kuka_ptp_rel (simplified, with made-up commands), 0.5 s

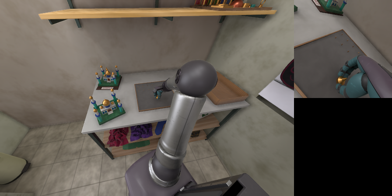R joints 50 23 14 106 38 26 -68, 493 -241 888, -1 0 -100, 100 -3 -1, 16, tips 15 30 124, 23 61 125, 6 62 125, -9 40 59, -21 39 53. Torso joints 577. Base. Camera 13 114 1466, 62 -33 -71, -47 -88 0

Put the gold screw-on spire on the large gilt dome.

PTP_REL {A1 -1.20, A2 -0.36, A3 5.55, A4 -3.65, A5 -2.81, A6 11.11, A7 -8.31}
GRIP(1.0)
SET_thumb({thumb_x -0.5, thumb_y 1.2, thumb_z -0.6})
SET_index({index_x -0.3, index_y -1.3, index_z -0.5})
SET_middle({middle_x -0.3, middle_y -2.1, middle_z -1.1})
SET_ring({ring_x -0.5, ring_y 0.8, ring_z -1.0})
SET_little({little_x -0.7, little_y 2.2, little_z -2.1})
